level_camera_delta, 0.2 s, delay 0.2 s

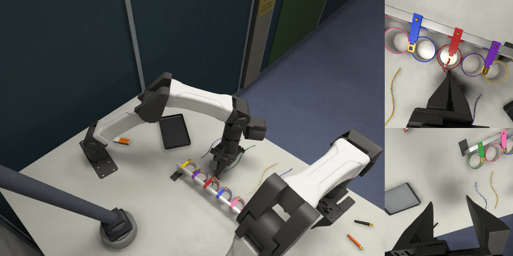R 283 681 300, -5 100 -1, -58 -2 81, 75. L 79 788 479, -13 96 -25, -81 5 59, 0. Camera 809, 0 75 66, 100 0 0

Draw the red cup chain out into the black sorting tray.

R500500500 L508433503513495478500
